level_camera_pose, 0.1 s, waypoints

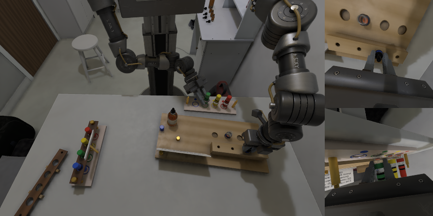R 207 628 446, 51 53 -68, 80 0 60, 23. L 329 587 187, 0 100 0, 99 0 -13, 20. Base. Camera 666, -1 84 54, 100 1 0
R552657361551553432580500560023 L582647297500600500599500487020 B500500500

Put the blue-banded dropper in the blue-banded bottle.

R552656361551553432580500560001 L582647297500600499599500485000
